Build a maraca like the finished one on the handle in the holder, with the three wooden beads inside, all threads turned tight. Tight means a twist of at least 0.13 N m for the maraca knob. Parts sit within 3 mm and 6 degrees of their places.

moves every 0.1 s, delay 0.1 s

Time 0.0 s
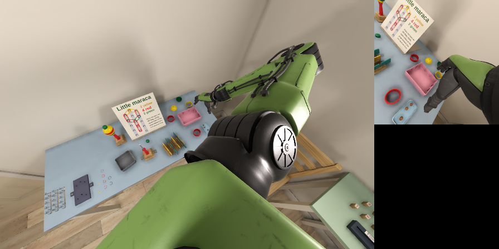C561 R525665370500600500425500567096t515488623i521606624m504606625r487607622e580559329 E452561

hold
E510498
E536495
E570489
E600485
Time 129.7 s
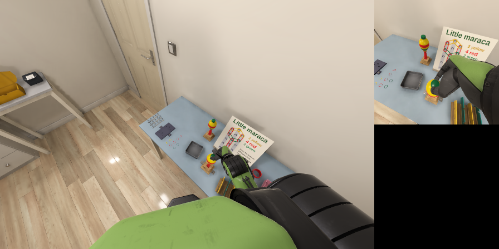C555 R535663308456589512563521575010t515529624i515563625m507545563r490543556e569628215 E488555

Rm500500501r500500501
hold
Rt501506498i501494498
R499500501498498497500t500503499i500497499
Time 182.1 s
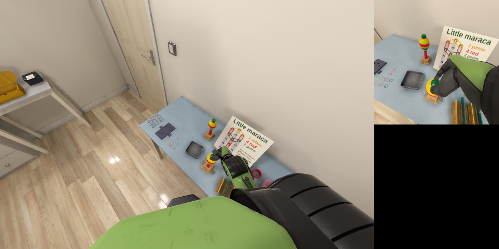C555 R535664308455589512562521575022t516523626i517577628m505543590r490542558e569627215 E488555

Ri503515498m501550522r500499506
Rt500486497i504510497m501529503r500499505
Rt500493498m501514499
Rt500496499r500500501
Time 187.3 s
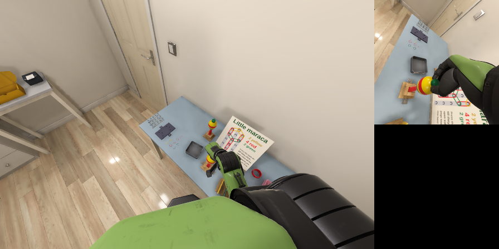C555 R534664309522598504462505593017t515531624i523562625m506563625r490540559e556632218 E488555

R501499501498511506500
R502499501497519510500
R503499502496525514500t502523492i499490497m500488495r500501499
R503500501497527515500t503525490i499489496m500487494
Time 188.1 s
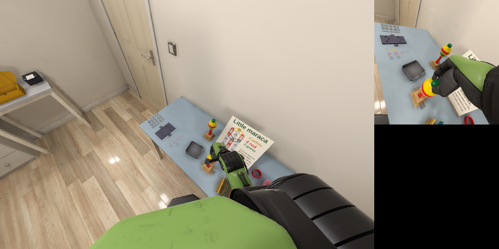C555 R534664309485599498519505598016t511531624i524561625m506563625r490543556e564630218 E488555

R502500499502512509500
R500500499501506504500t508527490
hold
hold
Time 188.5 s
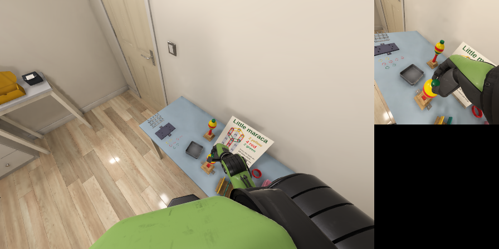C555 R535664309477597502529505595016t512531624i524561625m506563625r490543555e567629216 E488555

hold
Rt508528489
hold
hold
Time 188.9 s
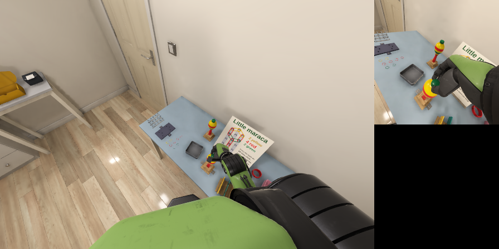C555 R535664309477597502529505595016t514531624i524561625m506563624r490543555e567629216 E488555

hold
R497500500499498499500t504516495i499493497m500492497
R497499500499495496500t500502500i500499500m500499500
R497499500498490493500t500499500i500501500m500501500
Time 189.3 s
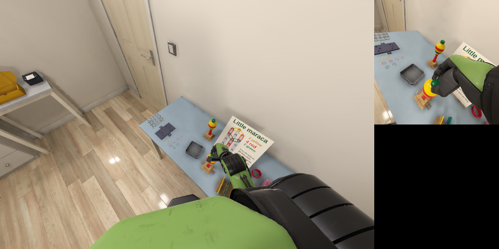C555 R534664309480598500526505596018t514530624i524562625m506563624r490543555e565629217 E488555

R497500500498486491500t500498500i500503500m500503500
R496500500498481488500t500497499i500504500m500504500
R496500500499476485500
R495500500500473484500t500498500i500503500
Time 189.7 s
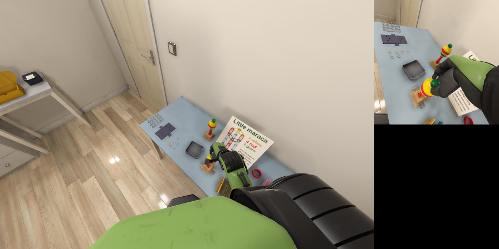C555 R534664309498600495501505600025t514526624i524566626m506567624r490543555e561632220 E488555

R496500500502472484500m500500501r500498505
R496500499502476486500i499501500r500499505
R497500498503481489500t501505500i499495500m500497501r500497509
R498500498502488493500t501506500m500495500r500498507
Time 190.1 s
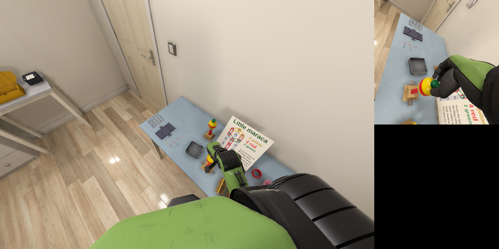C555 R534664309519598502466505594023t514528624i524565626m506566626r490541563e557632219 E488555

R499501499501493496500i500494500m500495500
R499500500501496498500t501501500i500499500m500499500
R499500500501497498500t501511497i499495498m500495498r500500499
Rt502522492i498490496m500491495r500500497
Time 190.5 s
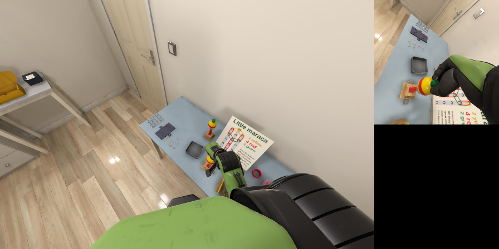C555 R533664309522597504461505592020t515529625i524563626m506564626r490540566e556632218 E488555

Rt503529489i498486495m500487494
R500500500500500500500i498486495r500500497
Ri498485495m499487494r500500497
Rt502526490r500500497
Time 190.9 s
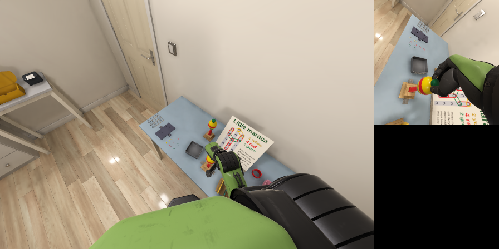C555 R533664309522597504461505592017t515531624i524563625m506563625r490540562e556632218 E488555

Rr500500497
hold
R501499500r500501497
Rt501519494i498490497m500490496
Rt501518494m500491496r500501498
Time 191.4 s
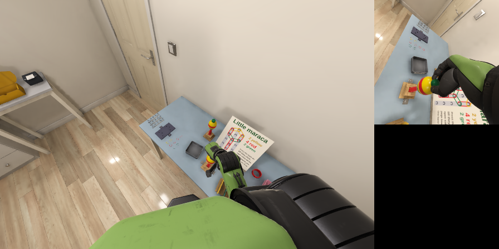C555 R534664309522597504461505592017t515531624i524562625m505563625r490541557e556632218 E488555

Rr500501499
Rr500501499
R501500501500502501500
R501500501499506503500r500501499
R502499501498512507500
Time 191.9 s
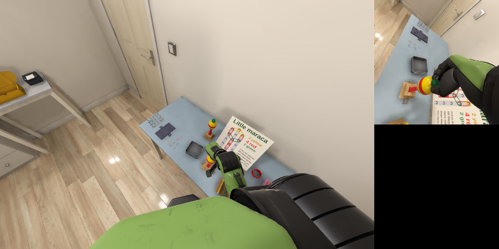C555 R534664309522598504463505593017t515531624i524562625m505563625r490542556e556632218 E488555

R503499501497520511500
R503499501497525514500
R503500501497527515500t503522492i497489496m500489495
R504500500499527515500t505525491i497488496m500487495
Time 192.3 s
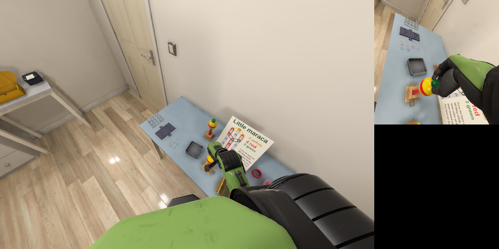C555 R534664309505600496490505599017t511530624i524561625m506564625r490543556e560632220 E488555

R504500499501526516500t508527490i497488496m500486495
R504500499502523515500
R504500499502518513500t511527490
R502500499501512508500
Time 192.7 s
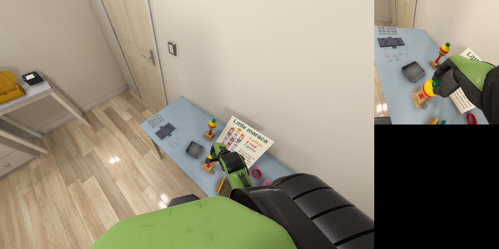C555 R534664309482598499523505597016t509531624i523559625m507564625r490543556e565629217 E488555

R501500499501506504500
Rt512527489m499485494
hold
Rt513527489
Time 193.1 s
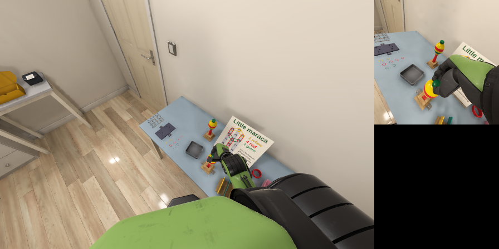C555 R535664309477597502529505595016t509531623i523559625m507564625r490543556e567629216 E488555

hold
R499500500499499499500t508517495i499493497m498490497
R499500501499497498500t501503500i500499500m500498500
R498500501498494496500t499499500i500501500m500501500
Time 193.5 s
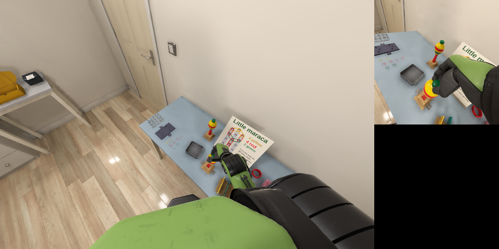C555 R535664309479598501527505596017t510530624i523560625m507564625r490543556e566629217 E488555

R498500500498490493500t500498500i500503500m501503500
R497500500498485490500t500498500i500504500m500504500
R497500501498479486500
R496500501499475484500t500498499
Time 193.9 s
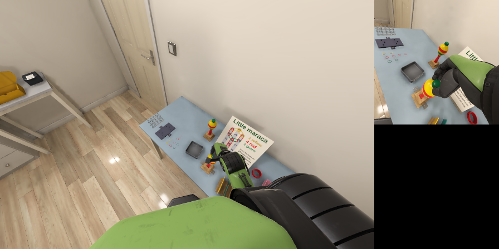C555 R534664309490599496512505599023t509528624i523563625m507568625r490543556e562631219 E488555

R496500500501472484500t502499500i500503500m500498500r500499504
R496500499502473485500t504499500m499498500r500497506
R497500498503477487500t504500501r500498508
R498500499502483491500t504504501i500495500m499495500r500499507
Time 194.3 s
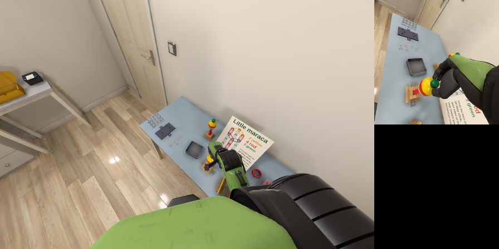C555 R534664309516599500472505596026t513526624i523566625m507567625r490540562e558632219 E488555

R498500499502490494500i500495500
R499500500501494497500t501505500i500495500m500495500
R499500499501496498500t501500500i500500499m500495500
Rt501505498i500497499m500499499
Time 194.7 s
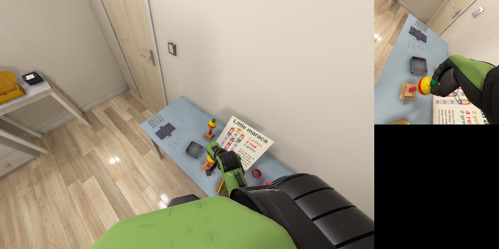C555 R534664309522598503462505593021t515528625i524564626m506563626r490540566e556632218 E488555

R500500500500499499500t501517495i499492497m500495497r500500498
R500500500t502524492i498489497m499492496r500500497
Rt502522493r500500497
Ri498488496m500491496r500500497
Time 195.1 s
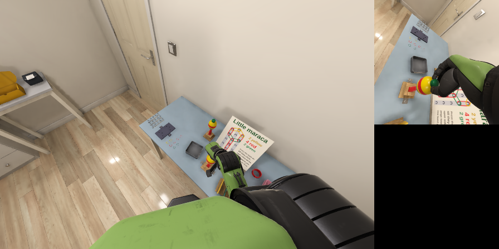C555 R534664309523597504461505592018t515530624i524563625m506562625r490540563e556632218 E488555

Rt502521493i498487496m500490496r500500497
R500500500500501501500t502522493r500500497
R500500500499505503500r500500497
R501500501498510506500t502523492i498487496r500501497
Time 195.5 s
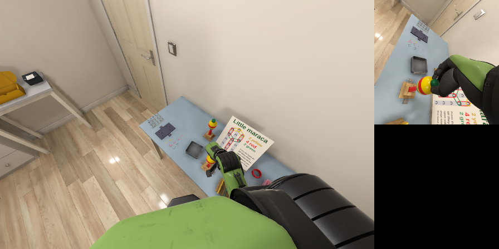C555 R534664309522598504462505592017t515530624i524563625m506562625r490540560e556632218 E488555

R503499502497518510500t502524492
R504499502497524513500t502524491m500490495r500501498
R504499501497527515500t504525491m500489495r500501498
R504500500498527516500t506527490i498486495m500488495
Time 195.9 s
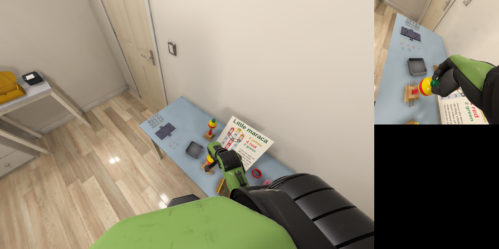C555 R534664309506600496488505599017t511531624i524562625m506562624r490541557e560632220 E488555

R504500499500527516500t508528489r500501499
R503500499502524516500t510528489i497487495m499487495
R503500499502519513500t512528489
R502500499502513509500
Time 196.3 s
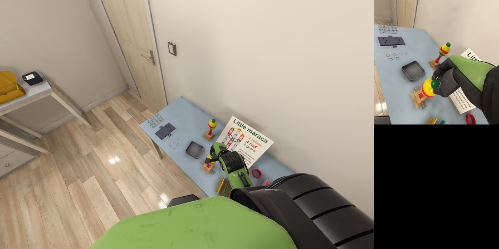C555 R534664309483599499522505597015t508532623i524560625m507563624r490543556e565630217 E488555

R501500500501507505500t514527490m499486494
hold
R500500500t516527489
hold
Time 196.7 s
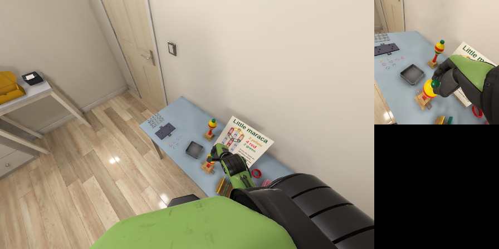C555 R535664309477597502529505595015t509531624i524561625m507562624r490543556e566629216 E488555

Rt510517495i498492497m499491497
R500500500t500503500i500498500m500498500
Rt499499500i500501500m500501500
Rt499498500i500502500m500503500
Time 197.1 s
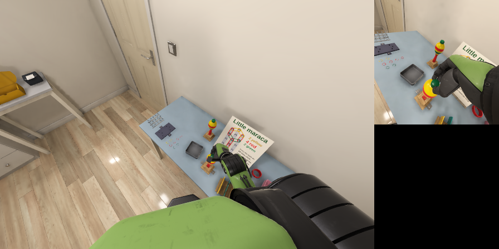C555 R535664309477597502530505595018t508529624i524562626m508563625r490543556e566629216 E488555

R500500500t500497500i500504500m500504500
R500499500t501494500i500506500m500506500r500499502
R500495499t504487500i500514500m500514501r500499505
R501488497500501500500t505483500i500519500m499518501r500499506
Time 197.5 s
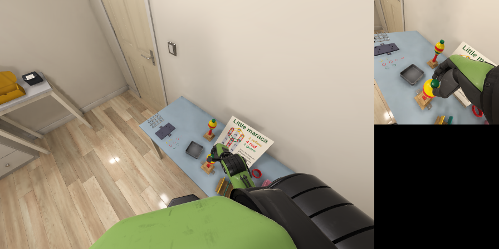C555 R535664309477597502530505595033t509522624i524570626m508571625r490542558e566629216 E488555

R502482495500502500500t505487500m499513500r500499506
R502480494m499506500r500499505
R501484495500501500500r500499504
R501491497t501499500
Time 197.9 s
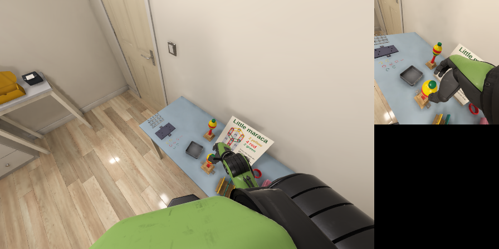C555 R535656307477597503532505595060t514510624i524584626m506584625r490540565e569628217 E488555

R500496499
hold
hold
hold
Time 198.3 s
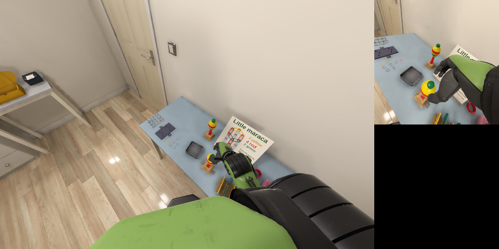C555 R535655306477597503532505595060t515509624i524584625m506584625r490540566e569628217 E488555

R500498500
R500492500e500493501
R500484500e500484500
R500479500e500478500
R500479500e500478500
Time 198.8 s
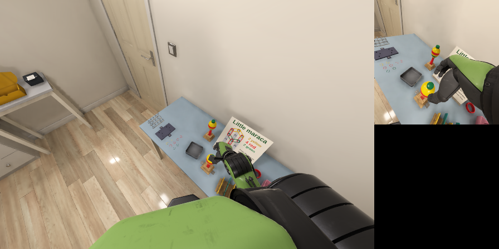C555 R535655306477597503532505595060t515509624i524584625m506584625r490540566e569628217 E488555

R500484500e500482500
R500492500
hold
hold
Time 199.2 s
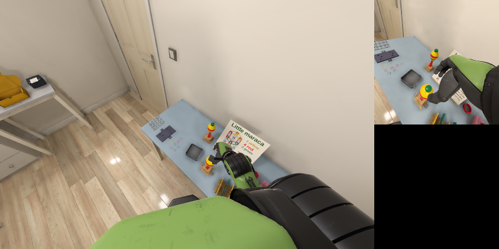C555 R535655306477597502532505595060t515509624i524584625m506584625r490540566e569628217 E488555

hold
hold
hold
hold
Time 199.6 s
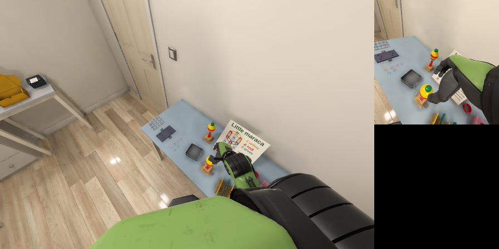C555 R535655306477597502532505595060t515509624i524584625m506584625r490540566e569628217 E488555

hold
hold
hold
hold
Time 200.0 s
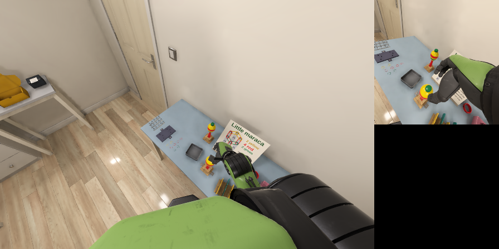C555 R535655306477597503532505595060t515509624i524584625m506584625r490540566e569628217 E488555

done
